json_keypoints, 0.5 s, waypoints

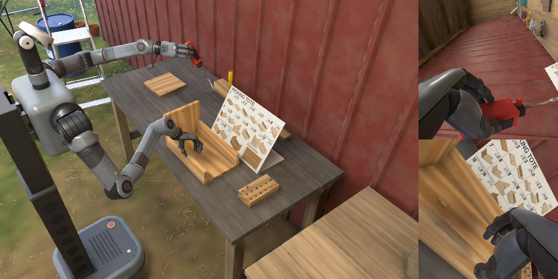R 546 -248 913, 0 -26 -97, 100 -3 0, 44, tips 17 17 123, 26 77 125, 6 77 124, -15 77 121. L 710 -38 1294, 90 -28 -34, 12 90 -42, 33, tips 17 -22 123, 26 -70 125, 6 -73 124, -15 -71 121. Base. Camera -126 -1271 2048, 46 60 -66, 78 -62 -1
{"right": {"points": [546.1, -216.1, 1028.6, 513.6, -246.5, 912.6, 577.4, -248.5, 912.9], "thumb": [16.9, 16.7, 123.5], "index": [26.3, 76.8, 124.7], "middle": [5.6, 77.2, 124.4], "ring": [-15.3, 77.4, 121.2]}, "left": {"points": [602.6, -4.1, 1334.5, 713.7, -13.9, 1282.7, 707.2, -61.5, 1305.1], "thumb": [17.5, -22.0, 123.3], "index": [25.6, -70.4, 124.9], "middle": [5.6, -72.8, 124.5], "ring": [-14.8, -71.3, 121.2]}, "base": [0.0, 0.0, 0.000]}

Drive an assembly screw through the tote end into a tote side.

{"right": {"points": [545.4, -217.1, 1028.9, 513.2, -247.5, 912.9, 576.9, -249.2, 913.2], "thumb": [16.9, 16.6, 123.4], "index": [26.2, 76.7, 124.8], "middle": [5.6, 77.4, 124.4], "ring": [-15.7, 77.2, 121.2]}, "left": {"points": [608.5, 52.0, 1346.0, 718.5, 29.0, 1299.7, 713.6, -3.1, 1319.8], "thumb": [23.0, -73.0, 97.3], "index": [23.7, -41.4, 114.5], "middle": [5.6, -51.9, 115.5], "ring": [-15.8, -63.6, 119.4]}}
